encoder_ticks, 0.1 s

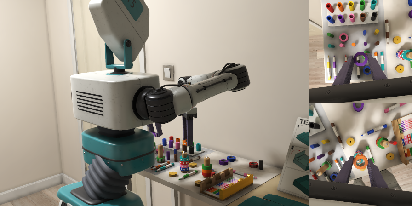R joints 102 17 -102 101 -80 80 -68, 405 -21 143, 0 0 -100, -49 -87 0, 41. L joints 88 50 -87 132 -106 91 -94, 396 179 148, 28 2 -96, 8 -100 0, 41. Torso joints 319. Base. Camera -676 -1018 618, 65 73 -20, 74 -67 -4
3210,2239,887,3203,1135,2953,1276,41,3045,2622,1060,3553,839,3081,980,41,319,0,0,2048

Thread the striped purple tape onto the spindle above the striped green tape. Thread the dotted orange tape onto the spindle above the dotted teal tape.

3191,2219,878,3210,1116,2933,1305,37,3023,2643,1047,3558,818,3075,997,37,319,0,0,2048
